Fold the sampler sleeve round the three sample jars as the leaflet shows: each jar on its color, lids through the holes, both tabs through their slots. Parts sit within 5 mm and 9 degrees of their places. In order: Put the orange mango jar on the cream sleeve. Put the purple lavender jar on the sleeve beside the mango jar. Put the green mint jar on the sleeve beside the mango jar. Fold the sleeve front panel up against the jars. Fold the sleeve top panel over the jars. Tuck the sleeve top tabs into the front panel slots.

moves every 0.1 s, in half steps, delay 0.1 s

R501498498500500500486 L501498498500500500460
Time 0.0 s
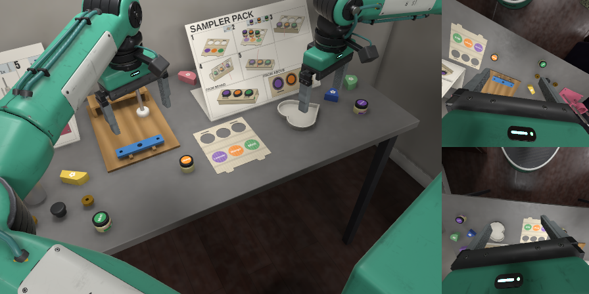C545 R553616410500600500423500436110e641575437 L457609389500600500424500435110e438567299

R487510502498502499500 L490510492500494500460
R468528508497506498500 L478528486500484500464
R445548513494508494500 L463550477500474500500
R429558516490510492500 L454564472500468500500
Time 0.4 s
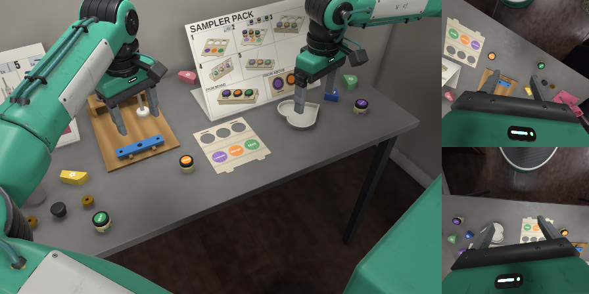C545 R547622412502600497421500438096e635577439 L453615387500600499431500428068e436570296

R423566519490512494500 L447570468502464501500
R423568519490514494500e422526509 L448570466502462501500e478532465
R423568519490514494500e418526507 L448570466500462500500e483528465
R422568521491512495500 L450570467500462500500
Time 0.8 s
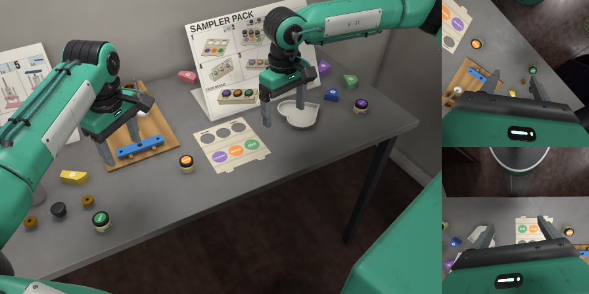C545 R532634416506599489416499445096e622581441 L443628381500600500450500413068e432576290

R422568521491512495500 L449570469500462500500
R425564520491512495500 L447570468502462501500
R433556518493510496500 L449568469502464501500
R443548516493510496500 L453566469500466500500
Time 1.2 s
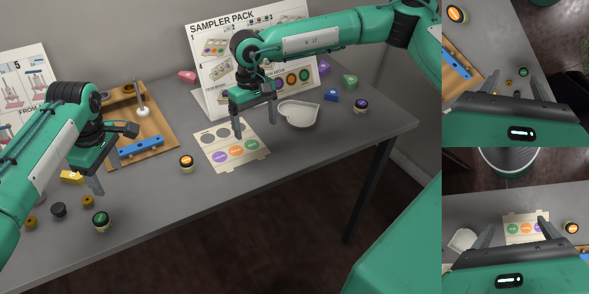C545 R514650421510598481412500453096e602590440 L430646374500600500479500402068e428584281

R455538511495508497500 L459558475500470500500e494526483
R465532510497506498500 L464550478500472500500e496518491
R478518506498504499500 L471538482502478501500
L477530485502482501500
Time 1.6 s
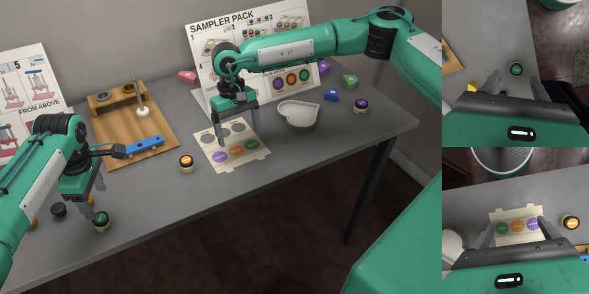C545 R506657423512597477410501457096e593595439 L422657369500600500499500400068e426589277

R500500500 L485520489500488500500
R503498499
hold
hold
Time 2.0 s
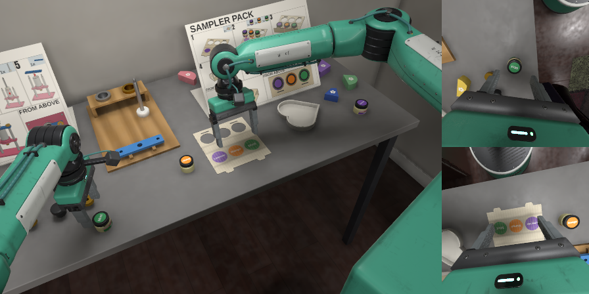C545 R506657423511597477409500458096e593595439 L420660368500600500505500400068e426590276

hold
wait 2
R503496499 L505496498
R505496498
hold
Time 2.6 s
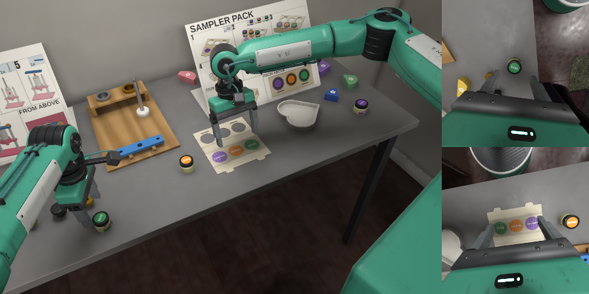C545 R506657423511597477409500458096e593595439 L421660368500600500505500400068e426590276

R503498499
hold
R500502504502500501500 L503502499
R491510525507500504500 L506518501
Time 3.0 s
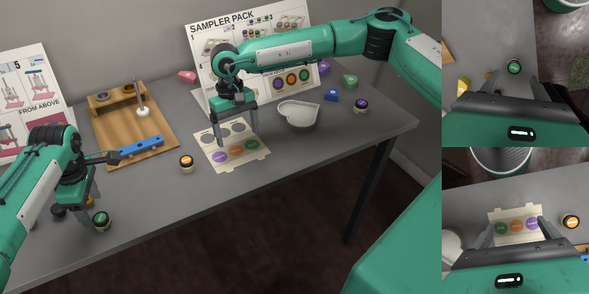C545 R506657423511597477409500458096e593595439 L421659368500600500505500400068e426590276

R483518548512500507500 L508534502
R477526563516500509500e484504496 L508544502
R474528570520500509500e482504495 L506542501
R472528571520500509500e479504493 L504536500
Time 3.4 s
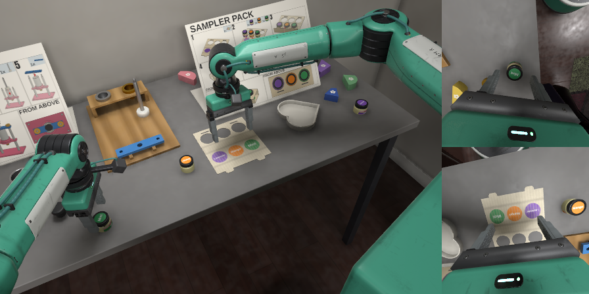C545 R501662436506599488409500458096e591595438 L422668368501600500505500400068e426594277

R474528568520502509500e481512494 L503528499
R481528556516502509500e484518496 L503522499
R488530539512500507500e484514496 L503516499
R495536522e486518497 L503510499
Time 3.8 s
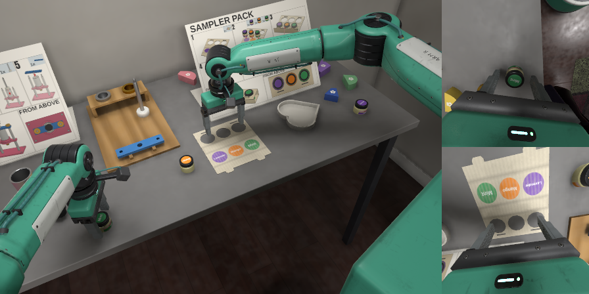C545 R497669448501600499409500458096e588598437 L422674368500600500505500400068e426596278

R497534510503500502500e489524496
R501530503e490524497
R501522498e490518497
Re495508497
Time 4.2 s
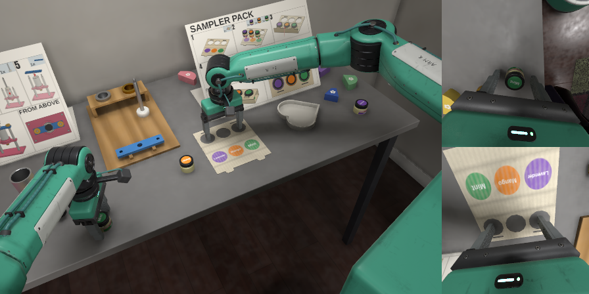C545 R496675449500600500409500458096e587601437 L422674369500600500505500400068e426597278

hold
hold
hold
R507502488 L503498499500500500460
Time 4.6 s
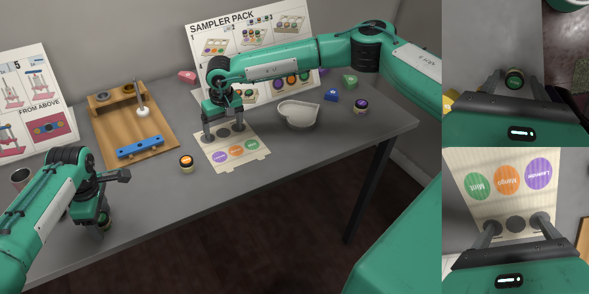C545 R496675449500600500409500458096e587601437 L422674369500600500505500400068e426596278

R514500476 L503494499500500500460
R521500459 L501476498500500500460
R525500452 L503456499501500503461
R526500446 L506438501
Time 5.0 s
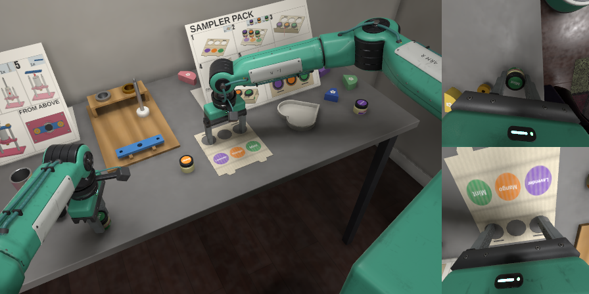C545 R499675442500600501409500458096e591600438 L422670369500600500505500400038e426594277

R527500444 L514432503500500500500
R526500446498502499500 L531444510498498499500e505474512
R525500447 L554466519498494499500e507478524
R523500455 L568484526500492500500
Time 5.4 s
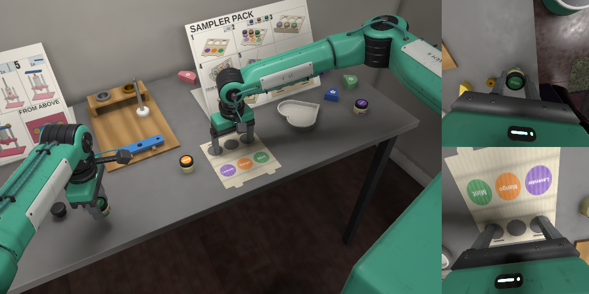C545 R503675432500600500409500459096e594600439 L426660370500600500506500400038e426590277

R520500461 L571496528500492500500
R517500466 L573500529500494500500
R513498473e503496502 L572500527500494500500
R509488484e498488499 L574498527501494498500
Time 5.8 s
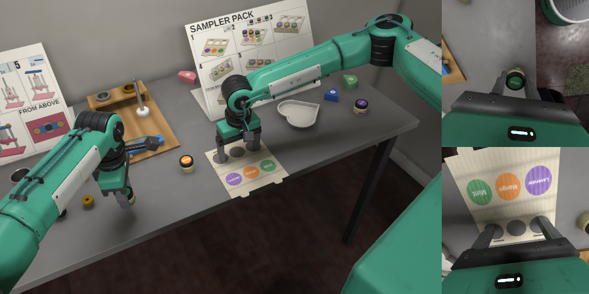C545 R507675424500600500409500460096e597599440 L443659377500600500512500401037e429588286

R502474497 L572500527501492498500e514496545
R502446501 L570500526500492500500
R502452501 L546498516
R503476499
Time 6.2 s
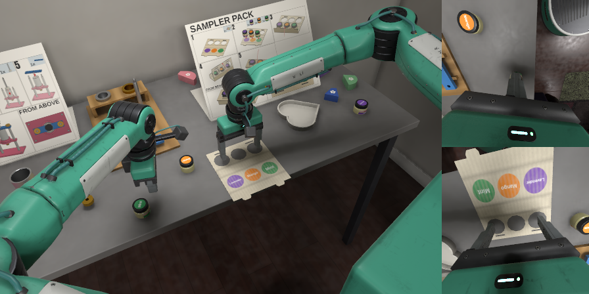C545 R508667424500600500409500459096e598594440 L456659382500600500517500401000e431587294

hold
L499498497500500500540
L491498495500494500540
L480498491500488500540
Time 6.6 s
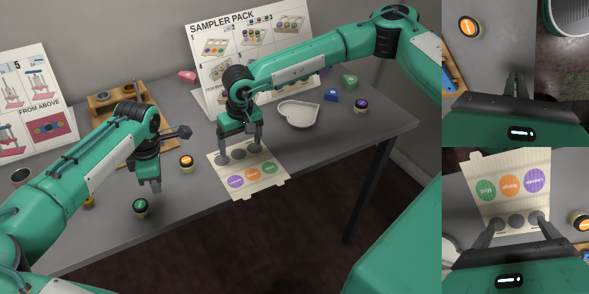C545 R507667424500600500409500459096e598594440 L456659382500600500517500401016e431587294

L467500486500482500540
L460500482500478500500
L461500483502480501500
L467500486502482501500
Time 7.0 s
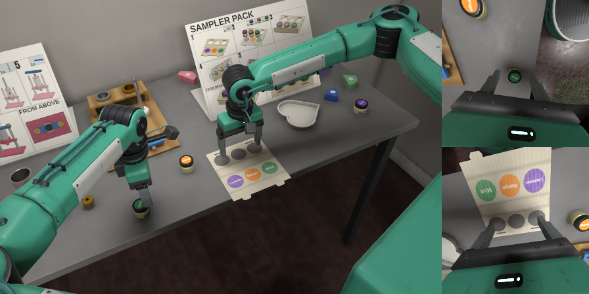C545 R508667424500600500409500459096e598594440 L449660380500600500530500405067e430588291

L475498488500484500500
L478498490500488500500
L486498492500492500500
hold
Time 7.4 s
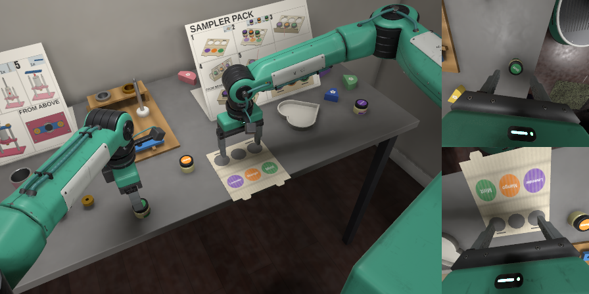C545 R508667424500600500409500459096e598594440 L443660377500600500540500408067e428589286

hold
hold
L508516502
L512534502e502514513
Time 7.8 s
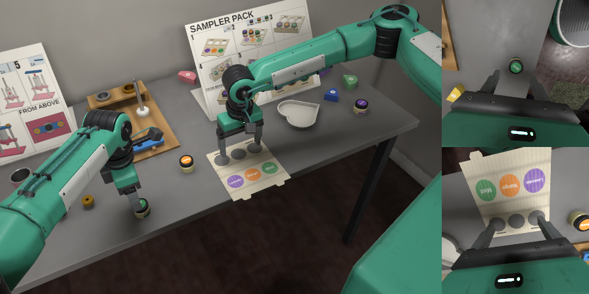C545 R508667424500600500409500459096e598594440 L443661377500600500541500409067e429589287

L512544500e502516513
L507542499e501518510
L505536498e501520510
L503532499e501520510
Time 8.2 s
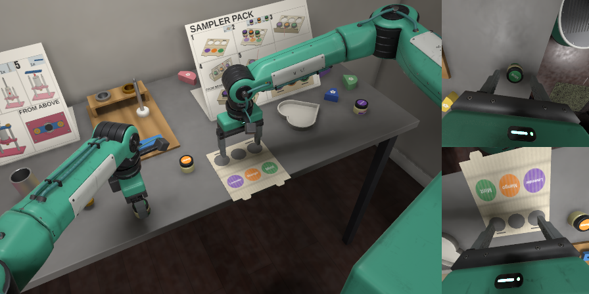C545 R507667424500600500409500459096e598594440 L445670378500600500541500409067e429593288

L503524499e502514505
L503516499
L503508499
hold
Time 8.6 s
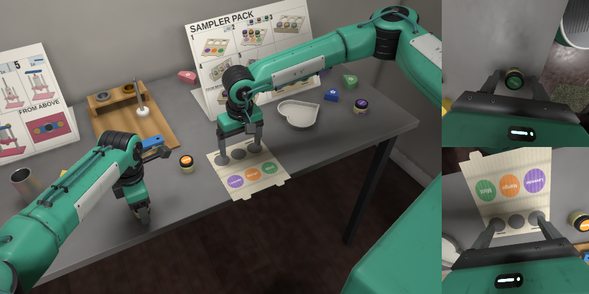C545 R507667424500600500409500459096e598595440 L445674378500600500541500409067e429595289

hold
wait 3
L499498497
hold
hold
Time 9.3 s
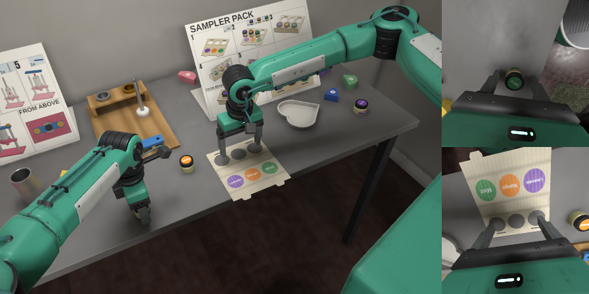C545 R508667424500600500409500459096e598595440 L445674378500600500540500409067e429595289

hold
R526496510500500500472 L502498501500500500460
R555494521 L500494500500500500460
R578492532 L503468499500500500460
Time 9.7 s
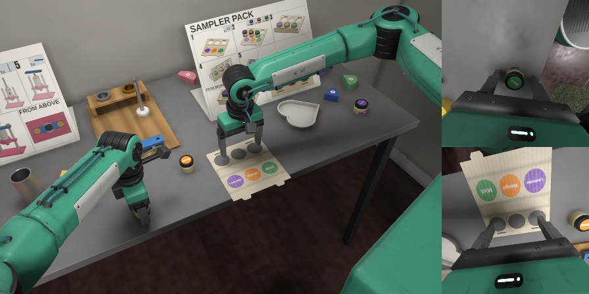C545 R509667424500600500409500459092e600594440 L445674377500600500540500409067e429595289

R589492538 L507440499
R596490542 L526426507
R598490541 L548430517500500500460
R597492543e594494495 L577456529500500500471e518476546
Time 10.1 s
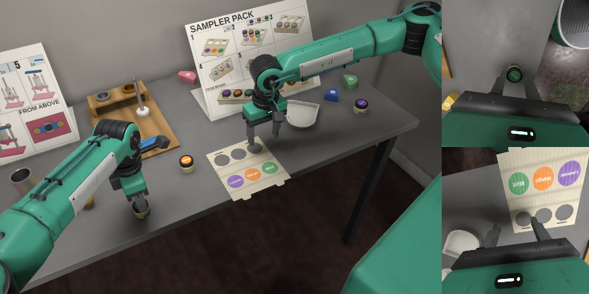C545 R529665434500600500409500459068e624594442 L448663379500600500540500409027e430589290

R596492542 L598486538e524486564
R596490542 L606500541e530494574
R597492540 L605502542e533500573
R596490542 L606500541e538500576
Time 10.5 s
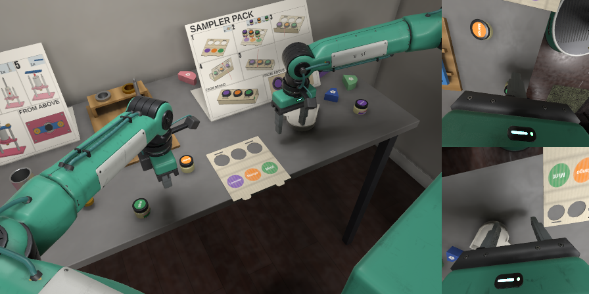C545 R550664443500600500409500459068e645594439 L468659387500600500541500409000e435587304

R594490541 L606502541e542500576
R594490541 L606502541
R597490540 L606502541
R596490542 L604500540
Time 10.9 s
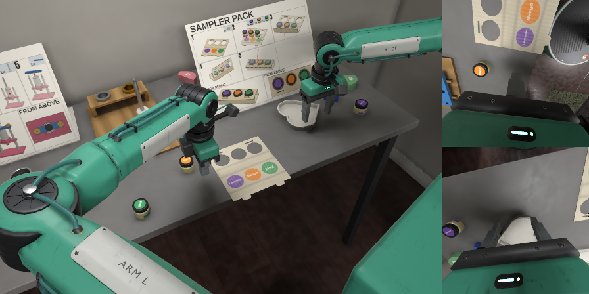C545 R567663451500600500409500459068e659595435 L487660395500600500541500409000e442586316

R594490541 L602500539e560502573
R589490538 L599500539e564504570
R583490535 L596500537e563504563
R572492531 L583500532
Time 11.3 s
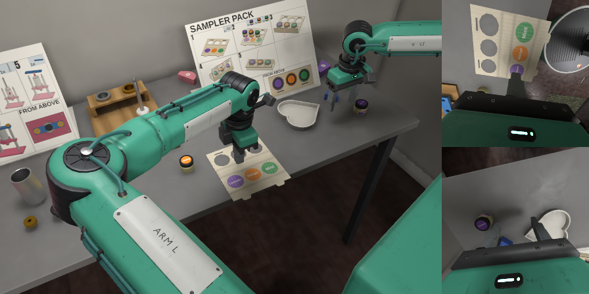C545 R590661461500600500409499459068e677597425 L512660406500600500541500409000e458587334

R561492527 L570498526
R550494521 L556500519
R538494514 L542500514
R521496507 L523500508
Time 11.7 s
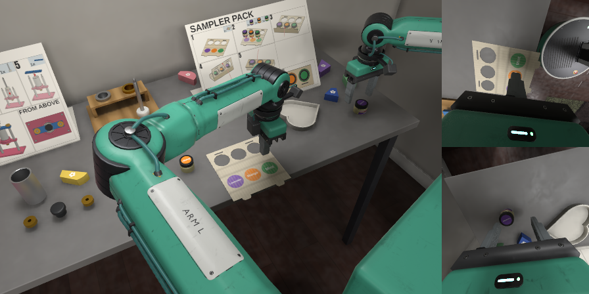C545 R602660467500600500409499459068e683598420 L526661411500600500541500409000e467588342

L508498502
L499498497
hold
hold
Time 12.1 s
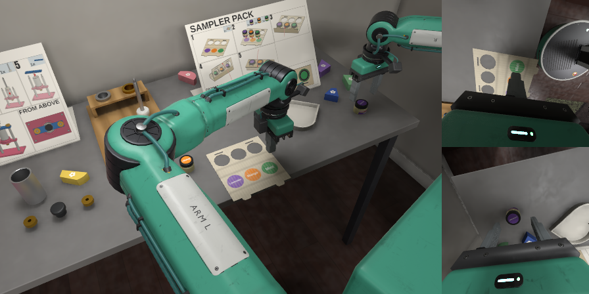C545 R604660468500600500409500459068e684599420 L528661412500600500541500409000e468589343

hold
R497496496
L497498496
hold
hold
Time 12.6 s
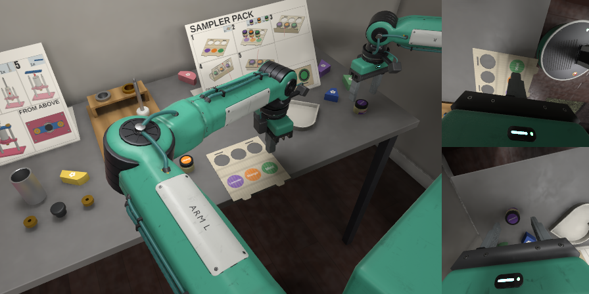C545 R603660468500600500409500459068e684598420 L527661412500600500541500409000e467589342

hold
L473498499500500500540
L445498499500500500540
L420496499500500500540e466498474
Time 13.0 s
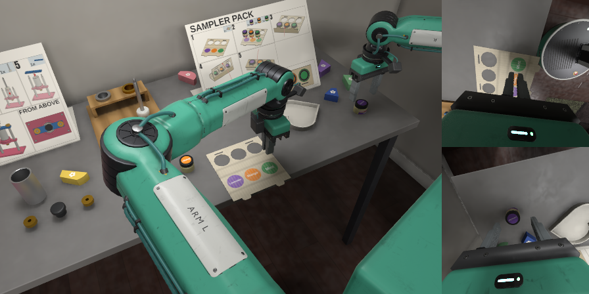C545 R604660468500600500409500459068e684598420 L522661412500600500541500409029e464589340

L410496498500500500538e462500470
L402496500e459504466
L400496499e463506468
L397496500e466502467
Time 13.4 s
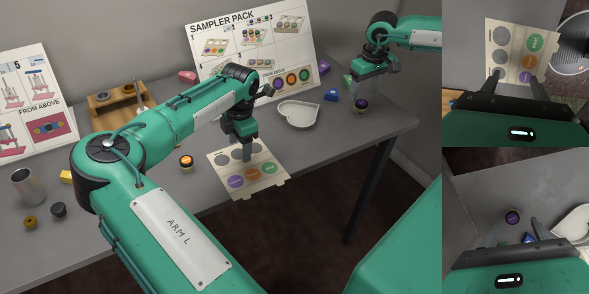C545 R603660468500600500409500459068e684599420 L502660413500600500541500409067e456589333

L400496499
L404496499
L413496500
L425496499
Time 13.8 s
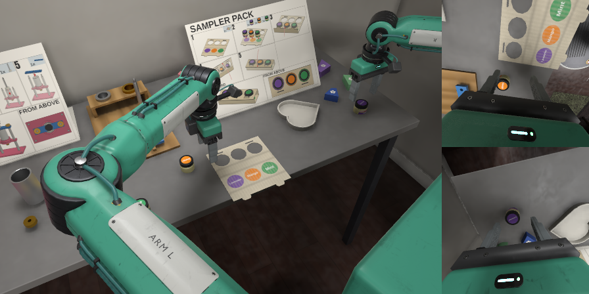C545 R603660468500600500409500459068e684599420 L481660413500600500541500409067e449590326

L436496499
L448498499
L460498498
L476498498
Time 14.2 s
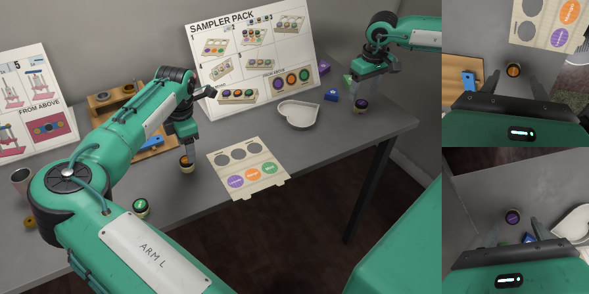C545 R603660468500600500409500459068e684599420 L470660413500600500541500409067e447591323

hold
hold
hold
hold
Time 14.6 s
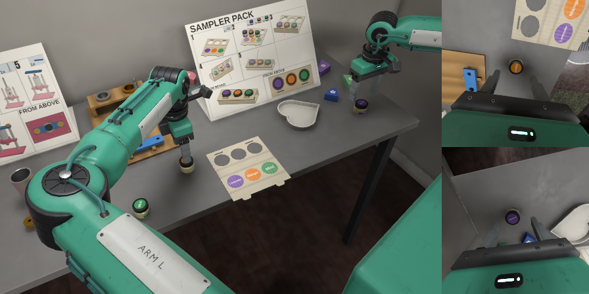C545 R603660468500600500409500459068e684599420 L469660413500600500541500409067e447591323

L505516498e507502508
L510534499e508512511
R499498497 L510542499
L506540497
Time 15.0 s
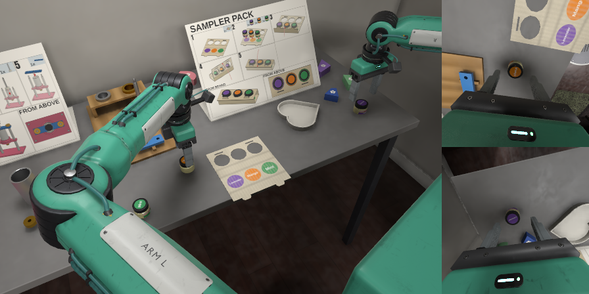C545 R603660468500600500409500459068e684599420 L471666413500600500541500409067e447593324

L502536497
L501532498
L501524498
L501518498
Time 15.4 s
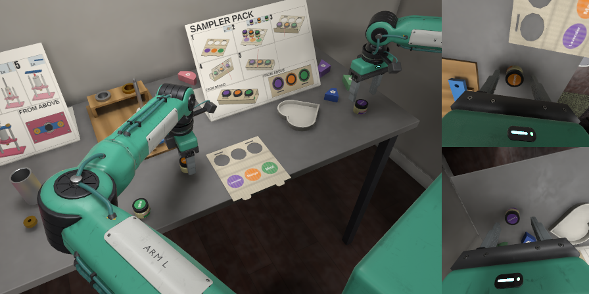C545 R603660468500600500409500459068e684599420 L471673413500600500541500409067e448597325

L499508497
hold
hold
hold
L501498498500500500460
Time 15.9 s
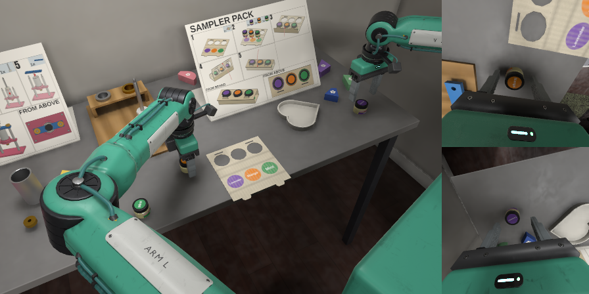C545 R603660468500600500409500459068e684599420 L471674413500600500541500409067e448598325

L501498498500500500460
L499498497500500500460
L499498497500500500461
hold
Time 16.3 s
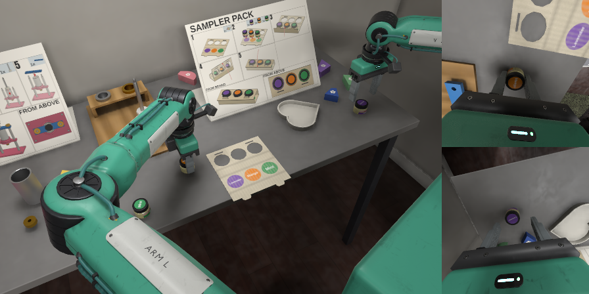C545 R603660468500600500409500459068e684599420 L471674413500600500541500409038e448598325

hold
L500486496
L500460496
L509436496
L524424495e504460500
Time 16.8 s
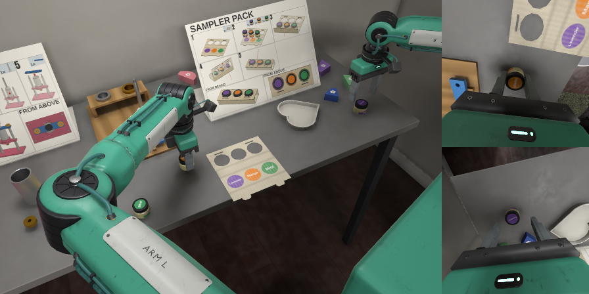C545 R603660468500600500409500459068e684599420 L471667413500600500540500409038e447595324

L547438490e509460505
L575468485
L594494484
L601502483
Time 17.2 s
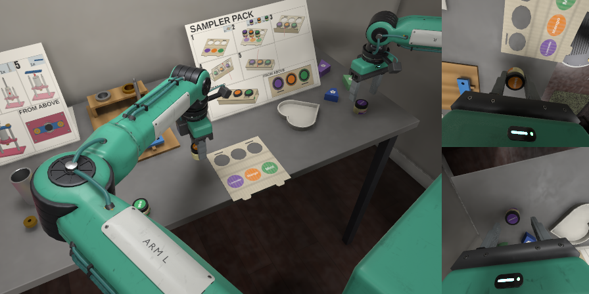C545 R603660468500600500409500459068e684598420 L486659411500600500541500409038e450589326

L597502483
L589502483e527494526
L579502485
L570500486
